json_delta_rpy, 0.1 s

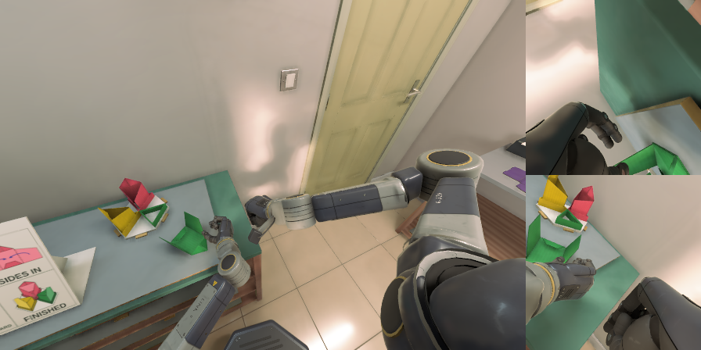R 429 -67 144, 9 9 -99, 88 47 12, 0, tips 21 44 81, 17 48 125, 6 44 74, -10 40 66, -22 39 59. L 488 94 66, 57 76 -32, -74 64 21, 26, tips 15 -26 125, 23 -67 125, 6 -67 125, -10 -40 66, -21 -39 60. Base. Camera 113 -20 674, 70 -17 -70, -23 -97 0

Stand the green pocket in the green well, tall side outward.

{"left": {"position": {"x": 2.6, "y": 2.7, "z": -1.6}, "rotation": {"roll": 0.5, "pitch": 0.7, "yaw": 0.2}}}
